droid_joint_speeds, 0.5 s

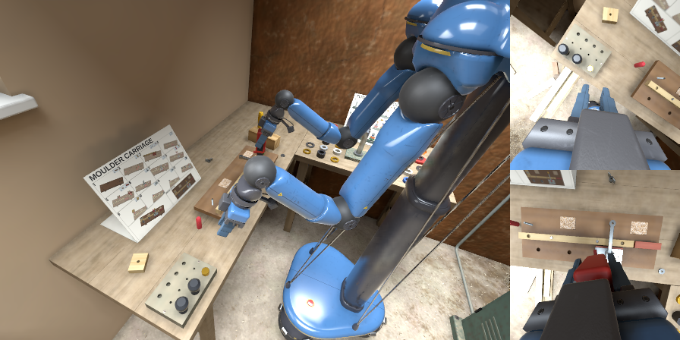R joints -19 13 109 -1 -102 3, 541 -60 236, 35 10 -93, 27 -96 0, 46. L joints 34 7 123 4 -109 -8, 442 444 263, 34 15 -93, 41 -91 0, 23. Torso joints 785. Base. Camera 233 811 814, 27 -73 -63, -91 -40 8

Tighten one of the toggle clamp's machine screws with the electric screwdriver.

[0.00, 0.00, 0.00, 0.00, 0.00, 0.00, 0.61, 0.00, 0.00, 0.00, 0.00, 0.00, 0.00, 0.75, 0.000, 0.000, 0.000, 0.000]
